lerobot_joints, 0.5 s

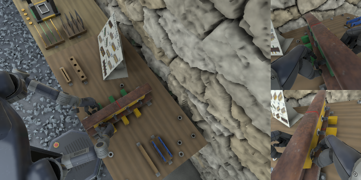R joints 53 -22 -42 109 28 -76 2, 357 -39 88, -19 71 -68, 97 1 -26, 6, tips 15 32 123, 15 62 125, 7 44 66, -10 41 59, -21 41 53. L joints 86 41 -136 118 2 -49 74, 357 65 87, 0 -42 -91, -100 0 0, 24, tips 15 -19 125, 15 -74 125, 6 -43 74, -10 -41 66, -21 -39 59. Torso joints 668. Base. Camera 321 -341 1286, 27 30 -91, 83 -55 7
{"right_j1.pos": 53.4, "right_j2.pos": -21.9, "right_j3.pos": -41.8, "right_j4.pos": 109.3, "right_j5.pos": 28.3, "right_j6.pos": -75.8, "right_j7.pos": 1.6, "right_grip.pos": 6, "right_thumb_x.pos": 14.8, "right_thumb_y.pos": 31.8, "right_thumb_z.pos": 123.4, "right_index_x.pos": 15.5, "right_index_y.pos": 62.2, "right_index_z.pos": 125.0, "right_middle_x.pos": 6.6, "right_middle_y.pos": 43.7, "right_middle_z.pos": 66.4, "right_ring_x.pos": -9.9, "right_ring_y.pos": 41.5, "right_ring_z.pos": 59.3, "right_little_x.pos": -21.2, "right_little_y.pos": 40.7, "right_little_z.pos": 53.4, "left_j1.pos": 86.3, "left_j2.pos": 40.9, "left_j3.pos": -136.2, "left_j4.pos": 117.7, "left_j5.pos": 2.1, "left_j6.pos": -48.6, "left_j7.pos": 74.5, "left_grip.pos": 25, "left_thumb_x.pos": 14.7, "left_thumb_y.pos": -19.4, "left_thumb_z.pos": 124.5, "left_index_x.pos": 14.8, "left_index_y.pos": -74.3, "left_index_z.pos": 125.2, "left_middle_x.pos": 6.0, "left_middle_y.pos": -43.3, "left_middle_z.pos": 73.7, "left_ring_x.pos": -10.0, "left_ring_y.pos": -41.0, "left_ring_z.pos": 65.6, "left_little_x.pos": -21.2, "left_little_y.pos": -38.8, "left_little_z.pos": 59.3, "t1.pos": 668.3, "forward.pos": 0.0, "left.pos": 0.0, "turn_left.pos": 0.0}

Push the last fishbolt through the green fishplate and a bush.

{"right_j1.pos": 53.4, "right_j2.pos": -22.0, "right_j3.pos": -41.9, "right_j4.pos": 109.3, "right_j5.pos": 28.3, "right_j6.pos": -75.8, "right_j7.pos": 1.6, "right_grip.pos": 8, "right_thumb_x.pos": 15.5, "right_thumb_y.pos": 30.8, "right_thumb_z.pos": 123.6, "right_index_x.pos": 15.4, "right_index_y.pos": 63.3, "right_index_z.pos": 124.8, "right_middle_x.pos": 6.6, "right_middle_y.pos": 43.4, "right_middle_z.pos": 68.5, "right_ring_x.pos": -10.0, "right_ring_y.pos": 40.9, "right_ring_z.pos": 61.3, "right_little_x.pos": -20.6, "right_little_y.pos": 39.7, "right_little_z.pos": 55.8, "left_j1.pos": 87.3, "left_j2.pos": 43.1, "left_j3.pos": -136.2, "left_j4.pos": 117.4, "left_j5.pos": 4.2, "left_j6.pos": -45.2, "left_j7.pos": 74.4, "left_grip.pos": 25, "left_thumb_x.pos": 14.8, "left_thumb_y.pos": -19.2, "left_thumb_z.pos": 123.8, "left_index_x.pos": 14.3, "left_index_y.pos": -74.5, "left_index_z.pos": 124.9, "left_middle_x.pos": 5.7, "left_middle_y.pos": -43.5, "left_middle_z.pos": 73.7, "left_ring_x.pos": -10.0, "left_ring_y.pos": -40.1, "left_ring_z.pos": 66.2, "left_little_x.pos": -20.9, "left_little_y.pos": -38.9, "left_little_z.pos": 59.5, "t1.pos": 668.3, "forward.pos": 0.1, "left.pos": 0.1, "turn_left.pos": 0.0}
